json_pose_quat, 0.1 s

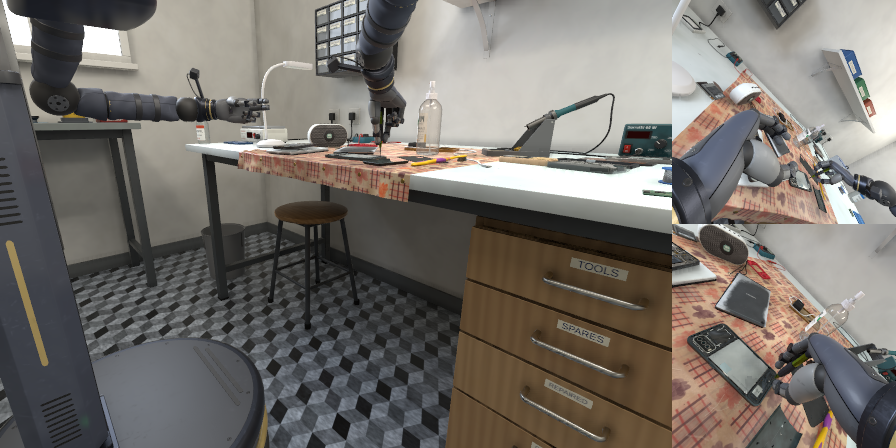R 598 -138 816, 11 11 -99, 92 38 14, 16, tips 15 31 124, 24 63 126, 6 62 125, -10 41 66, -22 39 59. L 470 230 905, 29 -96 0, -96 -29 0, 35, tips 15 -22 124, 24 -72 125, 6 -72 125, -10 -40 66, -22 -39 59. Base. Camera -69 -724 856, 63 72 -29, 75 -66 0
{"right": {"position": [0.598, -0.138, 0.816], "rotation": [0.014, 0.553, 0.829, 0.076], "gripper": 0.016, "thumb": [0.015, 0.031, 0.124], "index": [0.024, 0.063, 0.126], "middle": [0.006, 0.062, 0.125], "ring": [-0.010, 0.041, 0.066], "little": [-0.022, 0.039, 0.059]}, "left": {"position": [0.470, 0.230, 0.905], "rotation": [0.421, 0.567, -0.422, 0.568], "gripper": 0.035, "thumb": [0.015, -0.022, 0.124], "index": [0.024, -0.072, 0.125], "middle": [0.006, -0.072, 0.125], "ring": [-0.010, -0.040, 0.066], "little": [-0.022, -0.039, 0.059]}, "base": [0.000, 0.000, 0.000]}

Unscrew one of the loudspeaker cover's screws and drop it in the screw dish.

{"right": {"position": [0.596, -0.136, 0.811], "rotation": [0.025, 0.686, 0.724, 0.066], "middle": [0.007, 0.062, 0.125], "little": [-0.021, 0.039, 0.059]}, "left": {"position": [0.471, 0.230, 0.904], "thumb": [0.016, -0.022, 0.124], "index": [0.024, -0.071, 0.125], "little": [-0.021, -0.039, 0.059]}}
